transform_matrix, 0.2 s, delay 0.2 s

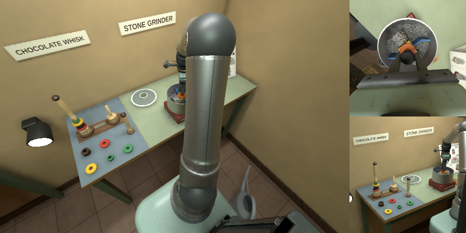R 481 -268 187, 1 0 -100, 85 -53 0, 39. Camera -4 108 699, 52 -35 -78, -55 -83 0
matrix: 0.532 0.847 0.005 0.481 0.847 -0.532 0.000 -0.268 0.003 0.004 -1.000 0.187; gripper: 0.039

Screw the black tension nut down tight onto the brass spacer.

matrix: 0.985 0.172 -0.008 0.481 0.172 -0.985 0.003 -0.268 -0.008 -0.004 -1.000 0.187; gripper: 0.029
